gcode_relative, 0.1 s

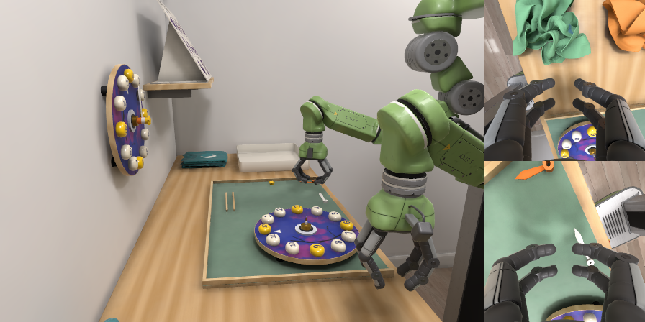R 399 -266 56, 0 0 -100, -88 47 0, 21, tips 18 -19 131, 18 19 130, -18 19 130, -18 -19 130. L 431 339 123, 0 0 -100, 98 -18 0, 29, tips 19 23 147, 18 -23 146, -18 -23 146, -18 22 146. Base. Camera 697 784 463, -5 -96 -29, -100 6 -2

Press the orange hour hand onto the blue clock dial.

T1 G91 G1 X-9.4 Y-17.5 Z-1.7 A0.1 B-0.1 C11.1 S21.5
T2 G91 G1 X0.0 Y0.0 Z0.0 A0.0 B0.0 C0.0 S29.2
